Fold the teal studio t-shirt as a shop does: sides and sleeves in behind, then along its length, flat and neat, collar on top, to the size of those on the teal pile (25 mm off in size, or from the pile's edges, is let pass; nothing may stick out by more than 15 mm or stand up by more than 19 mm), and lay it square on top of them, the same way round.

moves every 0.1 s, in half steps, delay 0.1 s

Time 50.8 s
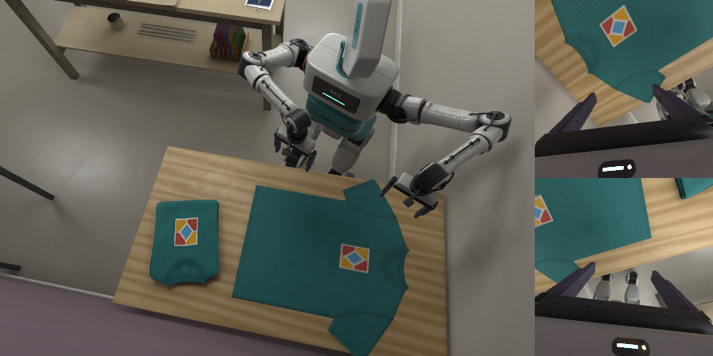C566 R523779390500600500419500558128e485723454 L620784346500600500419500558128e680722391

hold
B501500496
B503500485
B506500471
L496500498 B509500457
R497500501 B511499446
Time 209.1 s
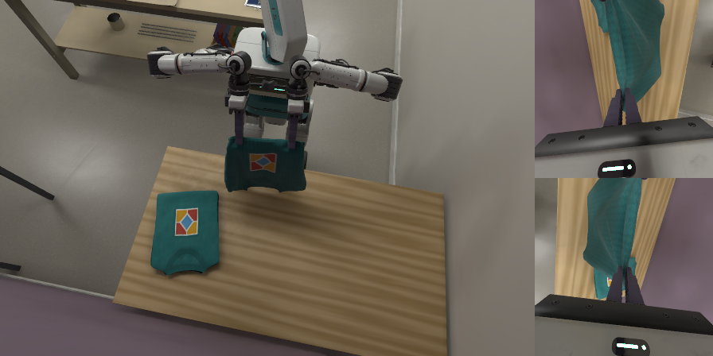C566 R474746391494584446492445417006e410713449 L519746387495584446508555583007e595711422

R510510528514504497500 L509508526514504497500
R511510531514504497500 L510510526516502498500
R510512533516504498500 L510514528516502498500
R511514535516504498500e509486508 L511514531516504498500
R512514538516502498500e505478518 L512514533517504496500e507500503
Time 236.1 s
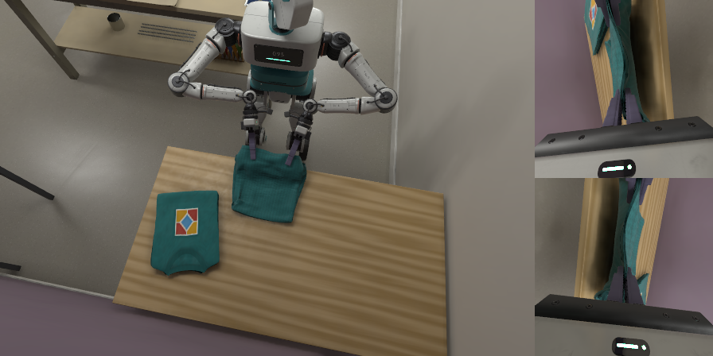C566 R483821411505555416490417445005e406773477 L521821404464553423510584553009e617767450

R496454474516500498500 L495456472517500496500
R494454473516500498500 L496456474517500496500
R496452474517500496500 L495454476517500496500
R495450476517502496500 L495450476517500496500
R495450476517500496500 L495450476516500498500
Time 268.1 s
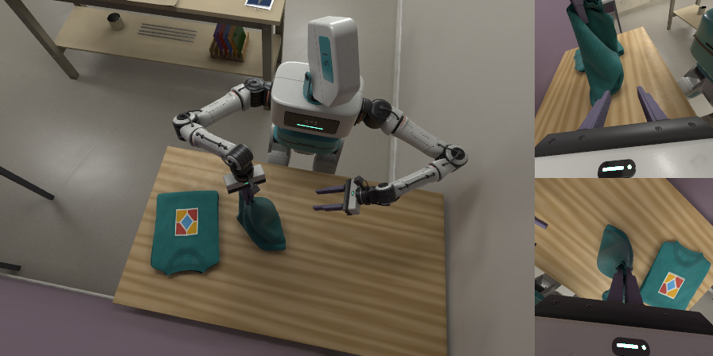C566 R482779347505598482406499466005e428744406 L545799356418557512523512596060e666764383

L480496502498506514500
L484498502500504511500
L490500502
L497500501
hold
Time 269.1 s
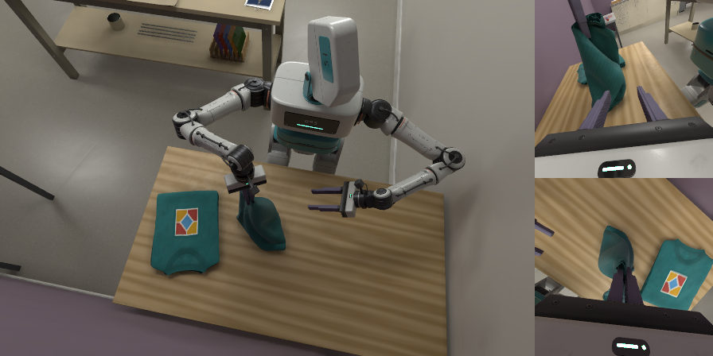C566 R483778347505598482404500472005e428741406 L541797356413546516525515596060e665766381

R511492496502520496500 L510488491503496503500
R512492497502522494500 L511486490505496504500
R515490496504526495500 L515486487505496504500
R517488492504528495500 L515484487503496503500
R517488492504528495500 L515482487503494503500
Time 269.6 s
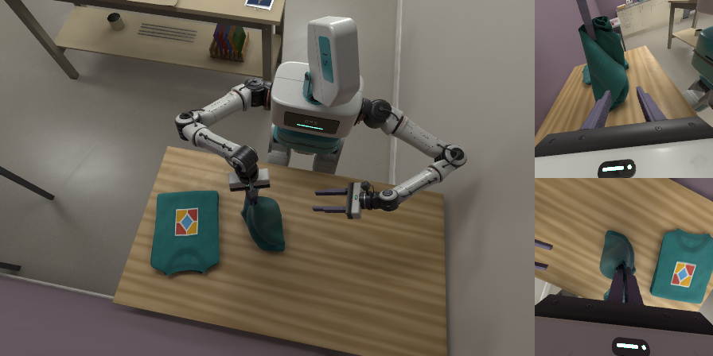C566 R487776346506599484400505493005e431739404 L544794353411543514521513597057e667766384

R516488494502530494500 L515482485505494504500
R518488493503532493500 L518480484504496506500
R521488492503532493500e516478494 L517478486504496506497
R518488493505532493500e518476495 L518480484505494504500
R518484493505534493500e518482493 L518480484505494504500
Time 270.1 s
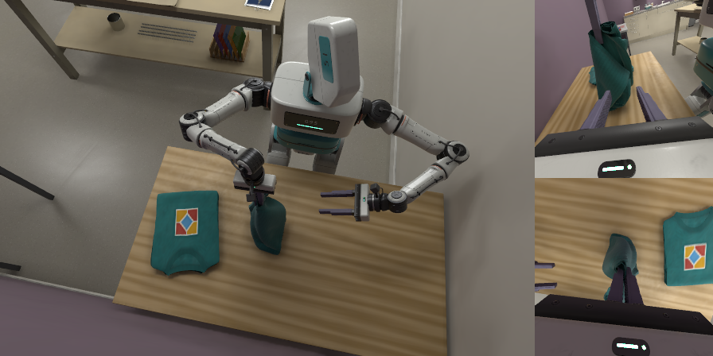C566 R491773344507599485402510520005e436736401 L548789349408539512517510598057e669765388

R521486492503534493500 L518478484504494506500
R521486492503534493500 L518478484504494506500
R519488491505534493500 L518480484505494504500
R519488491505532493500 L518480484505494504500
R518488493502532494500 L518480484504494506497
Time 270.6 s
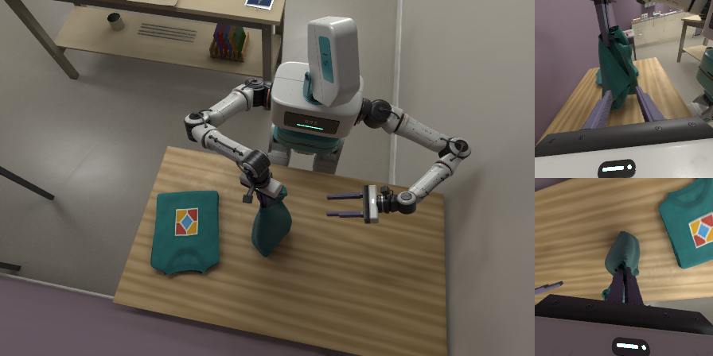C566 R497769341509599488416514553005e441732398 L554782344406534507510506599054e671764391

R518486495502530494500 L517480486504494506500
R518486493503528493500 L515482487505496504500
R517490492505528493500 L515484487505496504500
R516490494504526495500 L515484487503496503500
R515490496502522496500 L514484489503496503500
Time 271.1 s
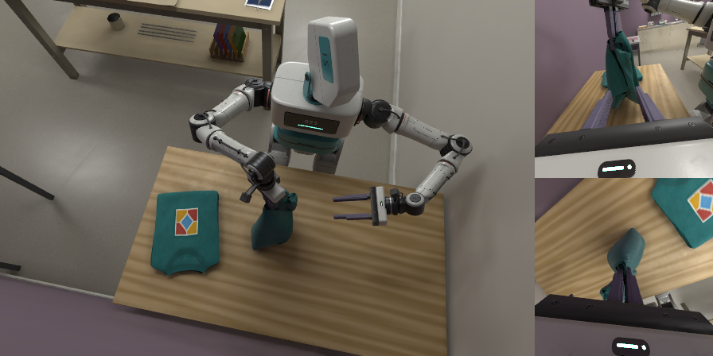C566 R502766339511599489435515575005e446729396 L558777340404529504505502600051e673764393

R513490495502520496500 L511486490503496503500
R511492496502520496500 L508490491503496503500
R509494495502516496500 L508492492
R508494497502512496500 L507492494501498503500
R505496498501508498500 L504494495
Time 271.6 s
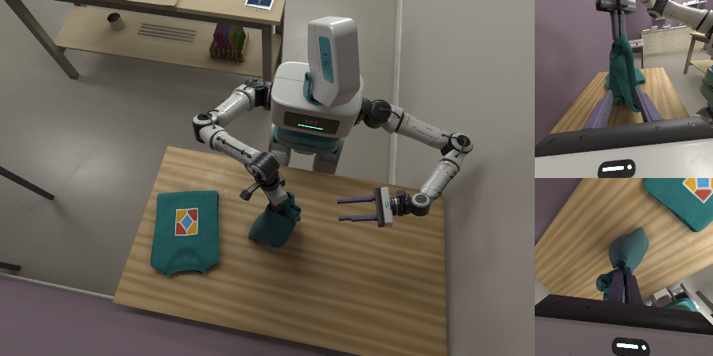C566 R505764338512599489450516585005e449728395 L561774338404526502502500600051e673763395

Re501492503
hold
hold
hold
hold
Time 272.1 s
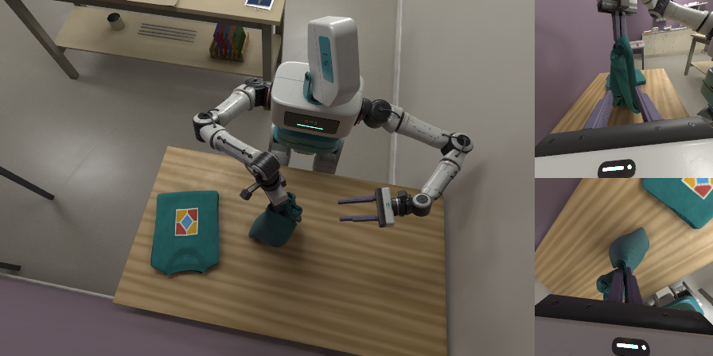C566 R506764338512599489452516586005e449727395 L561774337403526501501500600051e673763395

hold
hold
hold
hold
hold
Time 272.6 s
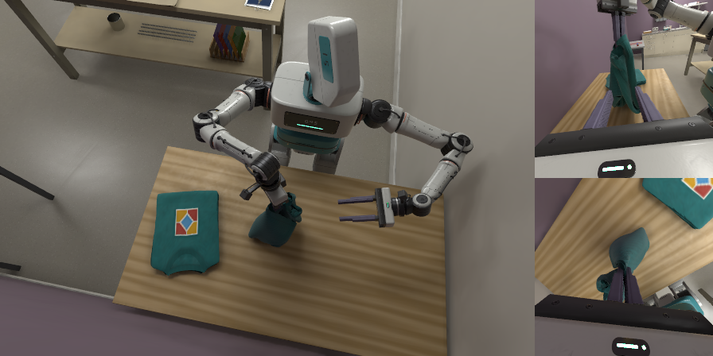C566 R506764338512599489452516586005e449727395 L561774337403526501501500600051e673763395

hold
L493496497500502500500
L485492494500504500500
L479488489500506500500
L475486487500506500500
L470486489500508500500
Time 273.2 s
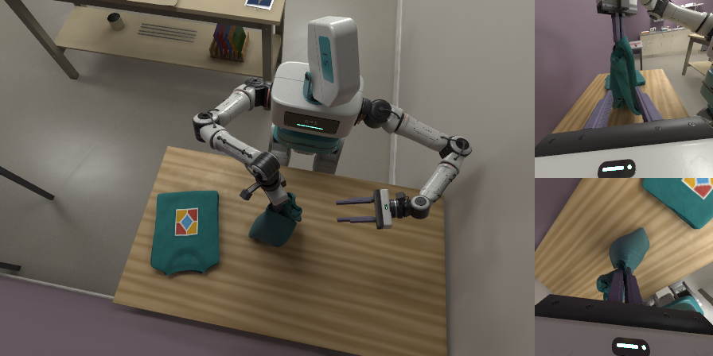C566 R506764338512599489452516586005e449727395 L559772336403526504504500600051e671764391

L468486488500510500500
L464486489500510500500e469496456
L461486490500510500500
L460488491500510500500
L459490493500510500500e461514459
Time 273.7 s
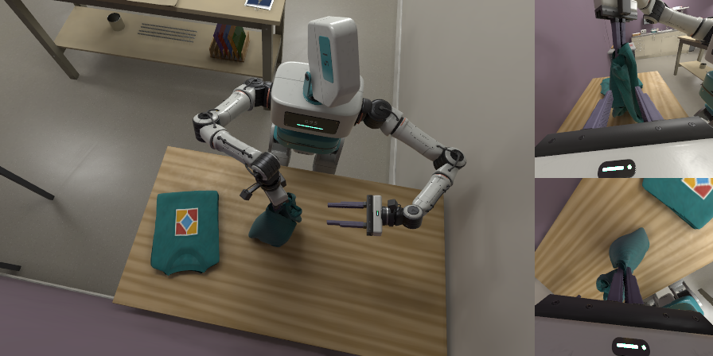C566 R506764338512599489452516586005e449727395 L549768333404526513514500599051e663764379

L458494497500510500500e458520460
L457498499500510500500e459522465
L458498501500506500500
L457500503500502500500
L456502505500502500500
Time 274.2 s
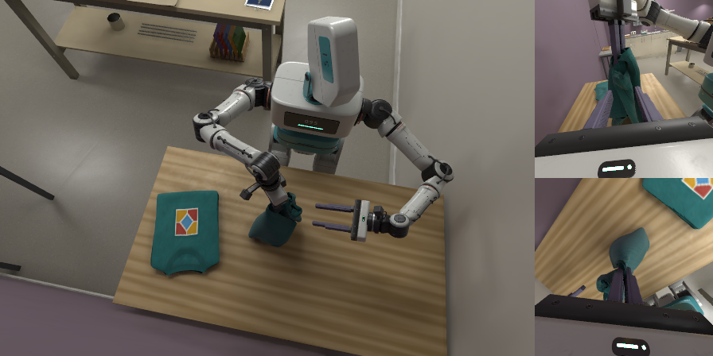C566 R506764338512599489452516586005e449727395 L537767332406526522523500597051e652768369

L457504508
L461504509
L463504510500502500500
L467506510
L472508510
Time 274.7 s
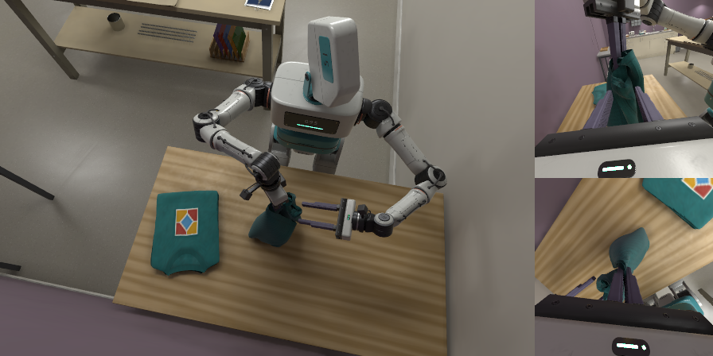C566 R506764338512599489452516586005e449727395 L526768334406526524525500597051e645769364

L476506509
L481504509
L489504504500502500500
L497502501
hold
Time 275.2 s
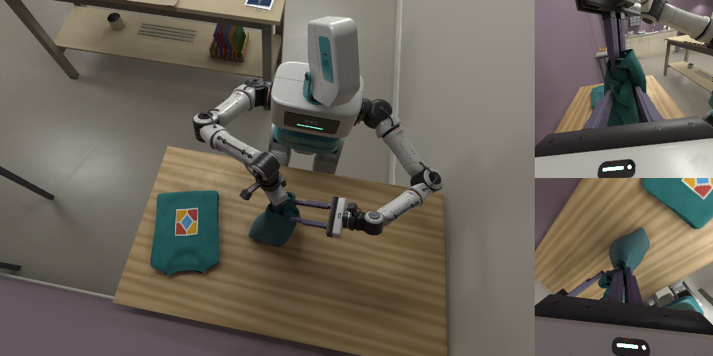C566 R506764338512599489452516586005e449727395 L520769336407526525526500597051e642770362

hold
L496500500500500500495e502494501
L492500499
L491500500500500500494
L491500500
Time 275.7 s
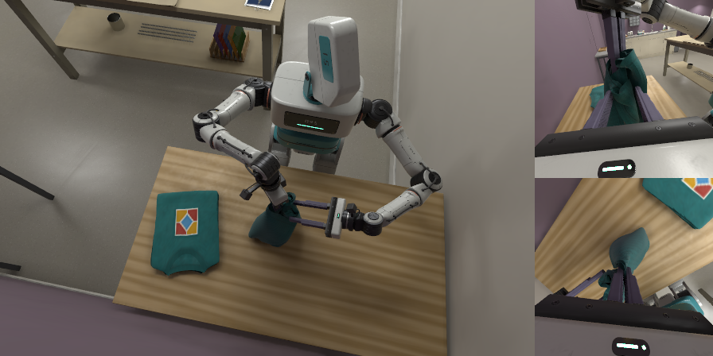C566 R506763338512599489452516586005e449727395 L519769336407526525526500597051e641769362

hold
L498500499500500500494
hold
L500500500500500500494
hold
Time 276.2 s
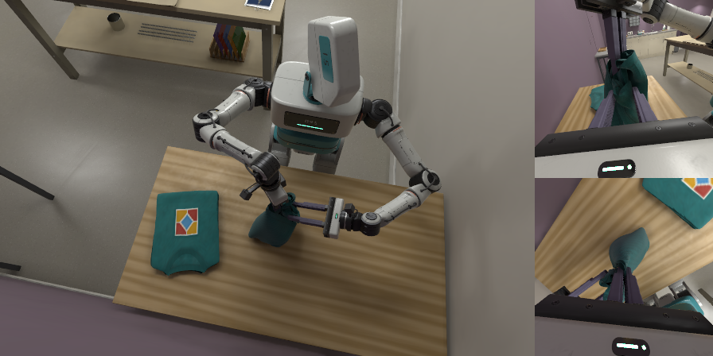C566 R506764338512599489452516586005e449727395 L518769336407526525526499597039e641769361

L498500499500498500494
hold
L500500500498500499497
hold
hold
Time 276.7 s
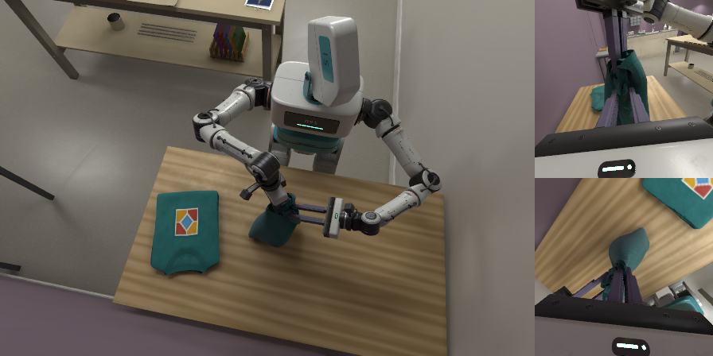C566 R506764338512599489452516586005e449727395 L518769336407526524525500597024e641769361

L500500500500500500494
hold
L500498500502500501497
hold
hold
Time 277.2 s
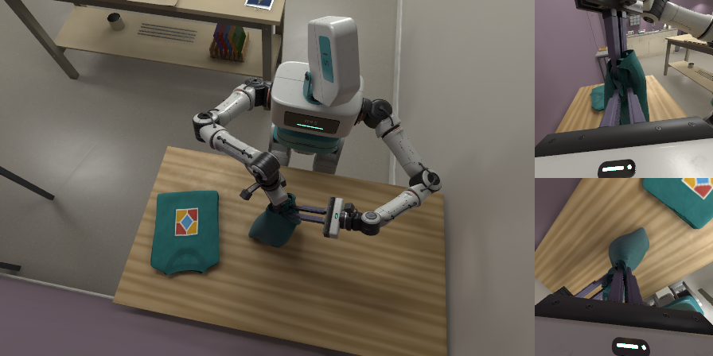C566 R506764338512599489452516586005e449727395 L518769336407526525525500597016e641769361

L500500500499500502494
hold
L500500500500500500497
hold
L500500500498500499497
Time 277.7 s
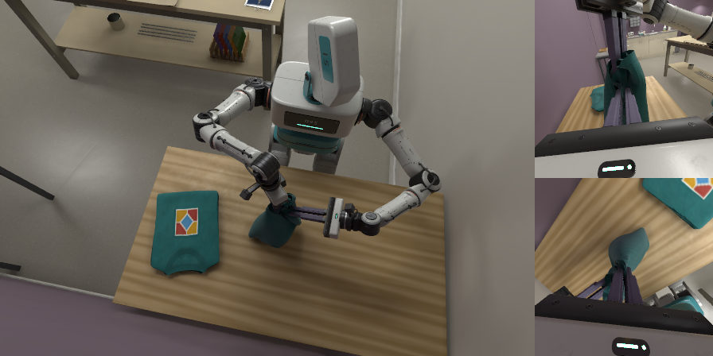C566 R506764338512599489452516586005e449727395 L518769336406525525525500597007e641770361

hold
L500500500500500500500
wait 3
R499500502500500500509
hold
R500498500
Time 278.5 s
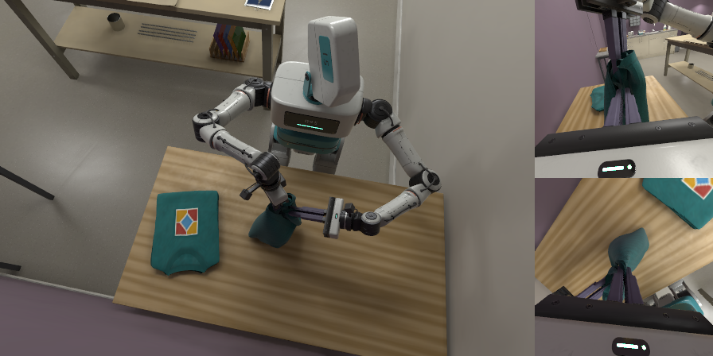C566 R506764338512599489452516586005e449727395 L518769336407526525525500597006e641769361

hold
R497494501
R492488503500500500509
R490486502
R490486502
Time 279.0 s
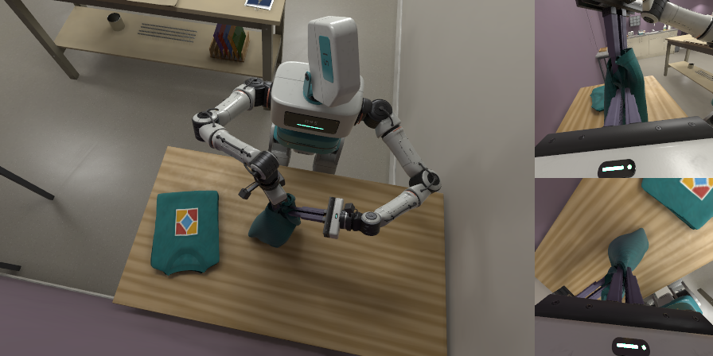C566 R505762338512599489452516586006e449726395 L518769336407526525525500597006e641769361

R489484504 L502502501
R489482506
R489480506
R488478503
R485478504
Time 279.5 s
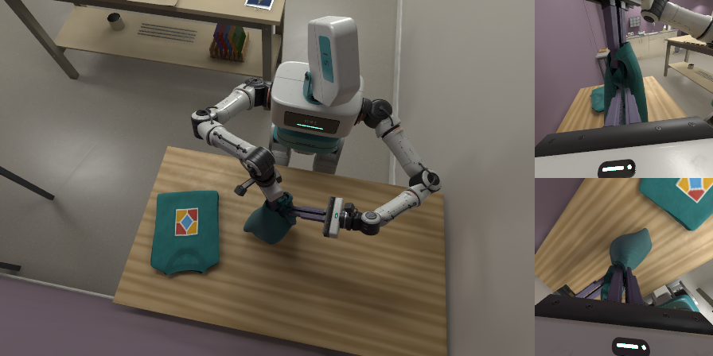C566 R502758339512599489452516586006e448725396 L517769336406525525525500597006e641770361

R484478506e498482514
R487478505e499476517
R487478505e500480515 L503502499
R484478506
R484478506
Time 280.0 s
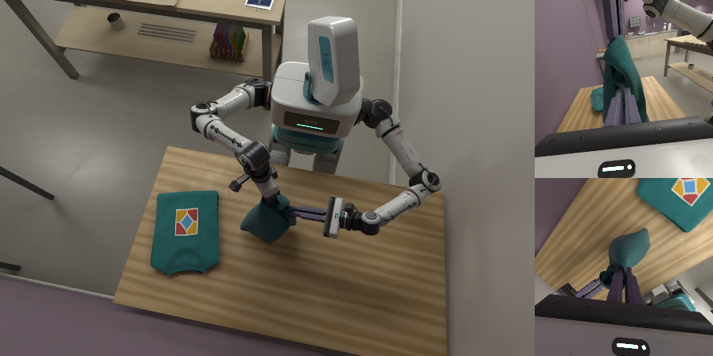C566 R499753341512599489452516586006e448721399 L517769336406525525525500597006e641770361

R487478505
R487482505e500484511
R487482505e501480513
R488480503e503482512
R488482503
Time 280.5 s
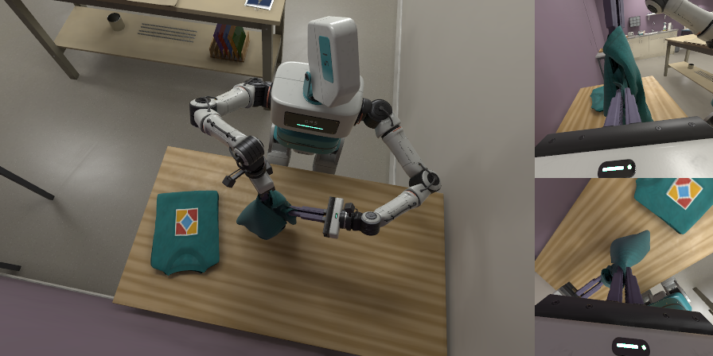C566 R495748342512599489452516586006e447718402 L517769336406525525525500597006e641770361

R489484504500500500497
R491486505
R491486505e502486510
R492486503499500502509e503482512
R493486501499500502497e504486511
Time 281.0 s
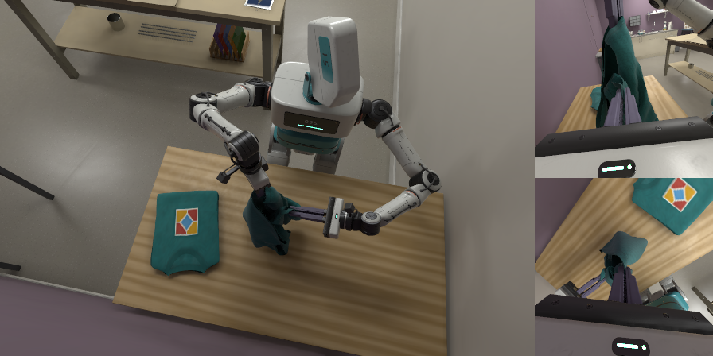C566 R492744343512599489452516586003e448715404 L518769336407526524525500597006e641770361

R496492500500500500500e502492505
hold
R500500500500500500509
hold
hold
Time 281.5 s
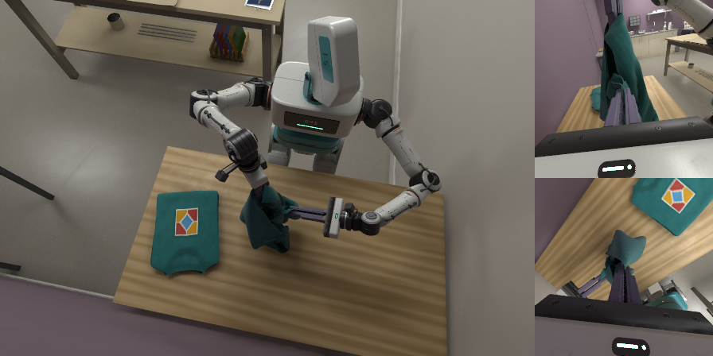C566 R491742343512599489452516586003e448713406 L518769336407526524525500597006e641770361

hold
hold
hold
hold
hold
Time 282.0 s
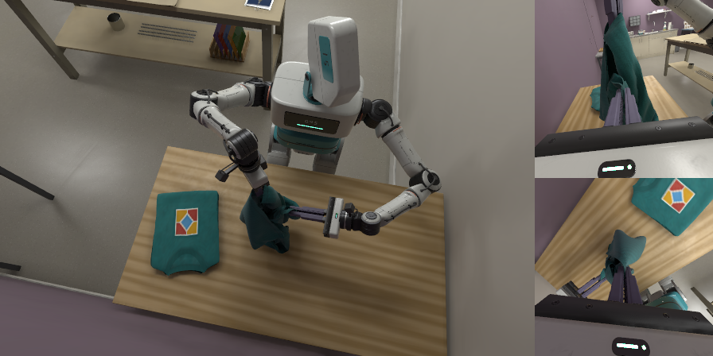C566 R491742343512599489452516586003e448713406 L518769336407526525525500597006e641770361

hold
hold
hold
hold
hold
hold
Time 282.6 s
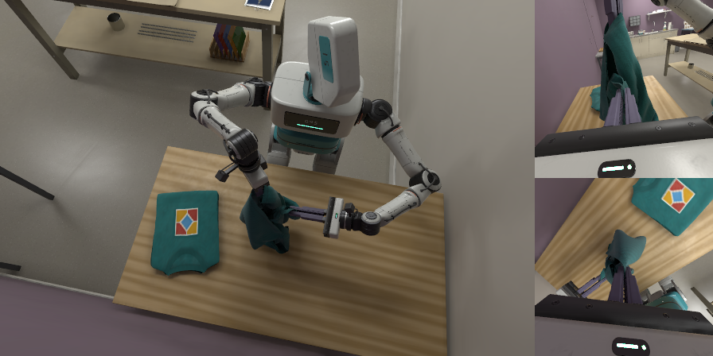C566 R491742343512599489452516586003e448713406 L518769336407526525525500597006e641770361

hold
R499498502498500499504 L511496500504496500500
R500496504 L523490501509494500500
R502494505496498500500 L530486502512492498500
R500494504495498502500 L533486499512490498500
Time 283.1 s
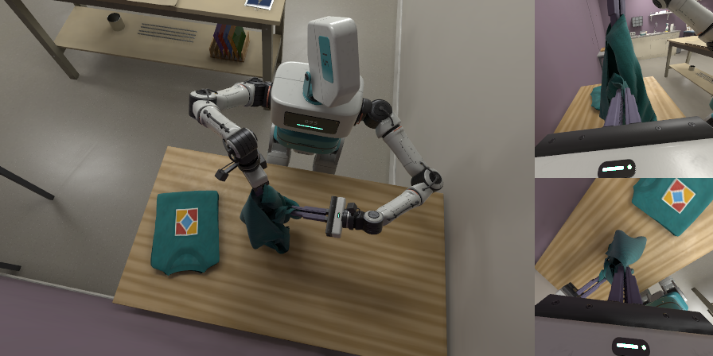C566 R491742343512599488452517586003e447713406 L520768336406525523523497597006e643769363

R498494506495498502500 L535484500512488498500
R499494506496498500500 L539484501514488497500e537482525
R501492507494498499500 L541482500516488498500e538480527
R501492507493498501500 L544480499516486498500
R499492506493498501500 L548480501519486497500
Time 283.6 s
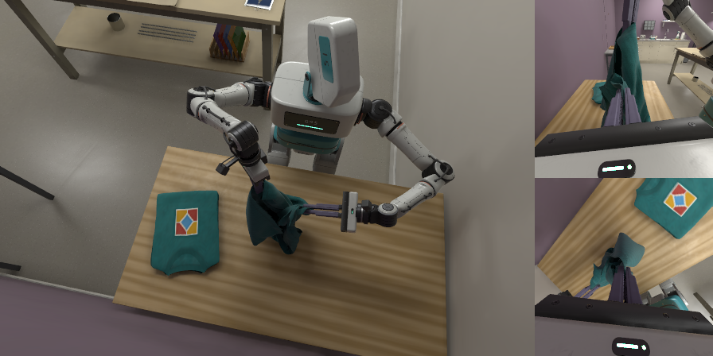C566 R491740345512598483450521584003e445712409 L530764336404525515512484598006e653766369

R499492506493498501500 L550480500519484497500
R501490507491498500500 L552478501519484495500
R500490509491498500500 L554476502521484496500
R500490509491498500500 L556476501523482497504
R500490509491498500500 L557476499523480497500
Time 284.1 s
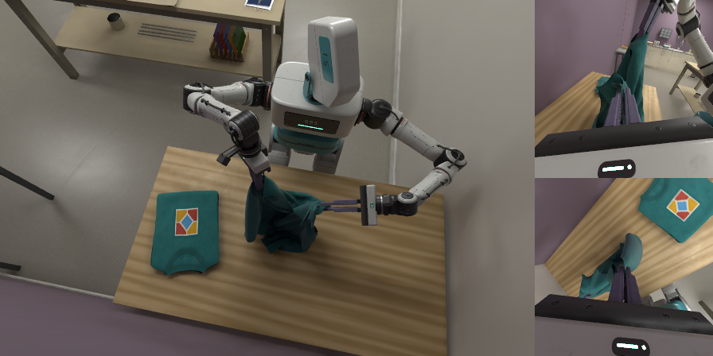C566 R491738347511596476448527581003e442712412 L544758336404526505496466594006e664762380

R500488509490496502500 L558476501523480497500
R500488509490496502500 L558476501523480497500
R500488509491498500500 L561474500524480495500
R500488509491498500500 L561476500526478496500
R500488511490496502500 L559476499526478496500
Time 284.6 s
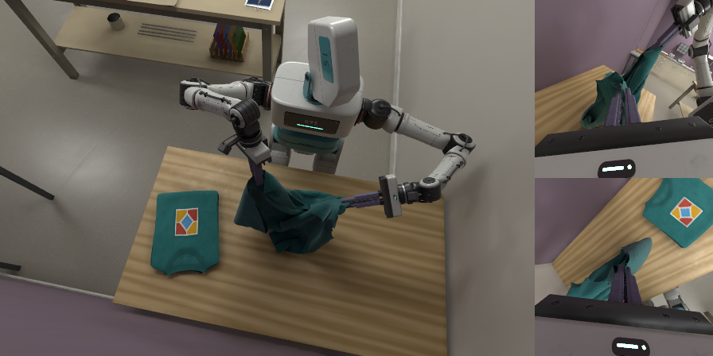C566 R492735349511594467446533577003e439712416 L561751336405530492477447581006e673758393

R502488512488496502500 L561474500526478496500
R500488511488496502500 L561474500528478497500
R500488511490496502500 L558474501528478497500
R500488509490498502500 L557474499526476500500
R502488510488498502500 L557472499524474506500
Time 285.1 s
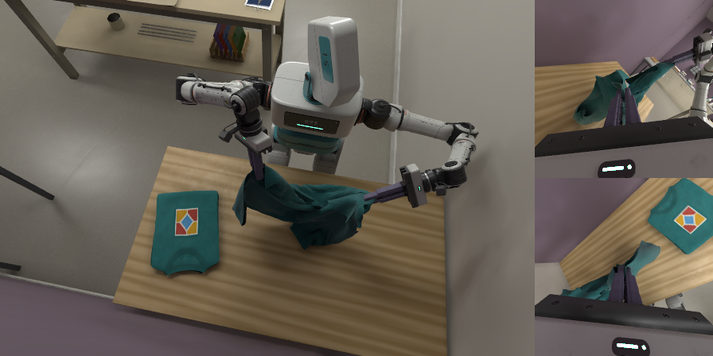C566 R492732352510590458442540571003e436712420 L578744337409536480459430558006e677757403

R502486512489496500500e489498521 L555472500523474508500
R500486511489496500500 L555474500521474507500
R500488511490496502500 L553474499521472507500
R500488511490498502500 L553474499522474510500
R502486512488498502500 L552474501522474510500
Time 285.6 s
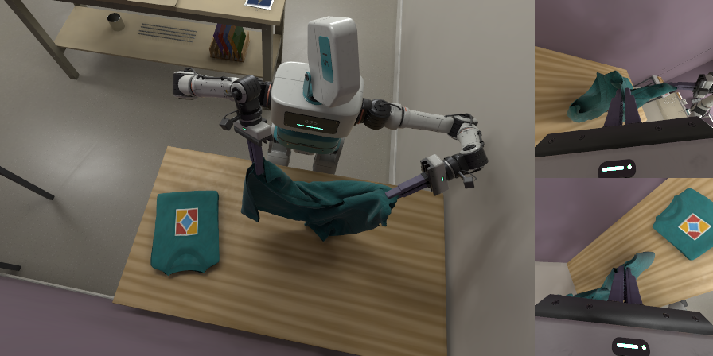C566 R492728355511586449440546565003e433711425 L593737336414537465452417530006e680757413

R502488510488496502500 L550476500521474507500
R500488509490496502500 L546476500519474506500
R500488509491498500500 L546478498520476509500e503504503
R500488509491498500500 L546478500520476509500e501502498
R500488509490496502500 L543478501519478506500e500500496
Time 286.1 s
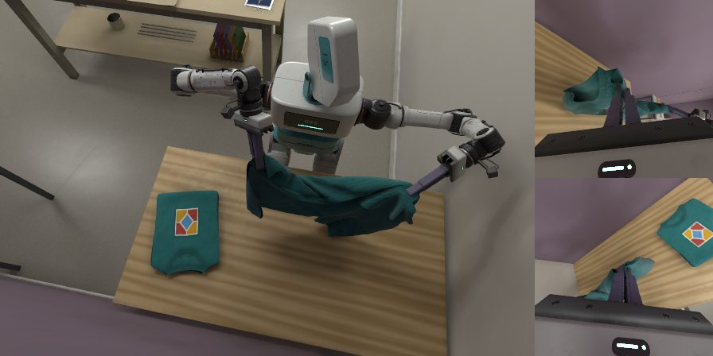C566 R492725358511581442438551559003e430712429 L606731336421538453455411504006e680758417

R500490509490496502500 L539480500517478505500e499498493
R500490509491498500500 L538482499517478507500
R500490509493498501500 L535484500517480507500
R500490509493498501500 L532484501517482505500
R499490506493498501500 L530484500515482505500
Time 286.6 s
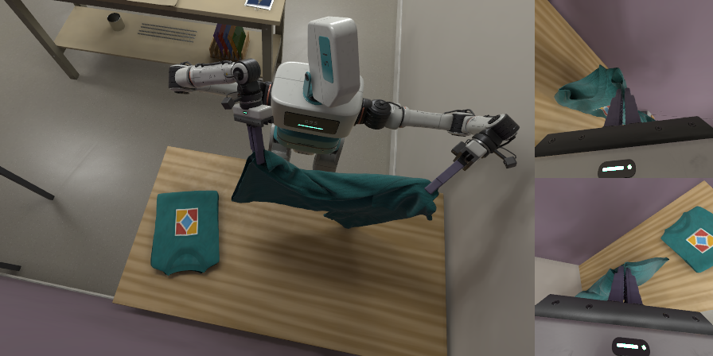C566 R492722360511575435435555553003e428713432 L618725336429542443464410478006e680757416

R499492506493498501500 L528486501513482506500
R499492506493498501500 L525486502511484505500
R499492506494498499500 L525486502511486505500
R499494506496498500500 L522490499511486505500
R502494505496498500500 L518490499511486505500
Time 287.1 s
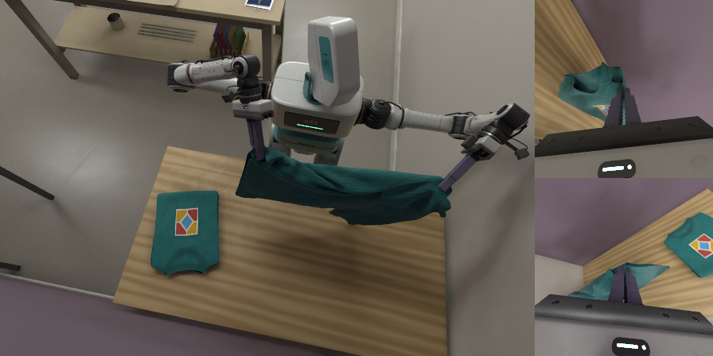C566 R492720362512571430434558548003e427714435 L626721337437547438473412461006e679756411

R500494504496500500500 L517492501510488502500
R498494504497500501500 L514492502508492501500
L509496500504494502500
hold
hold
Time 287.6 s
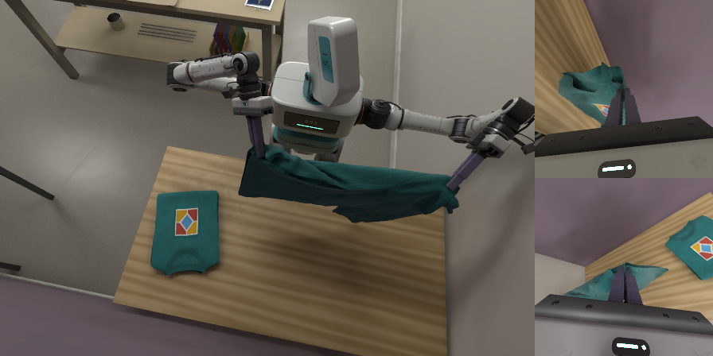C566 R492718363513569428434559545003e426714436 L630719337441550436479415452006e678754407

hold
R500500500
hold
hold
hold
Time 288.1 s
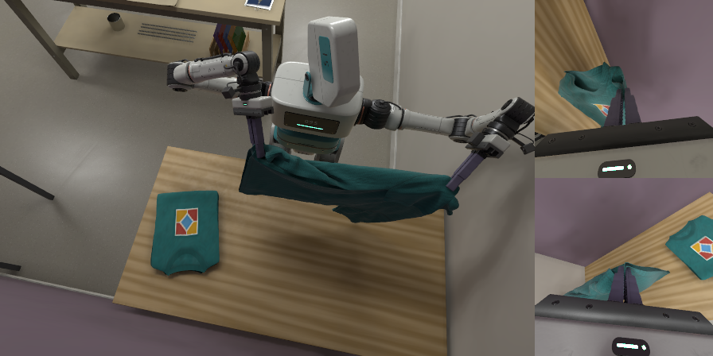C566 R493718363513569429434559545003e426714436 L630719337442550436479415452006e678754407

hold
hold
hold
hold
hold
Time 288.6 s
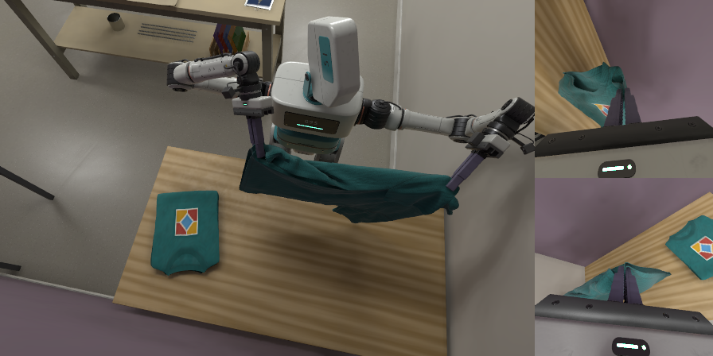C566 R493718363513569429434559545003e426714436 L630719337442550436479415452006e678754407

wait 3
R501506507498498499500 L500496509499502502500
R502510516 L502494516496502505500
R501514522499498497500 L503492523495500507500
R504516526499498497500 L504492526495500507500
R505518528499496497500 L503490528493502506500
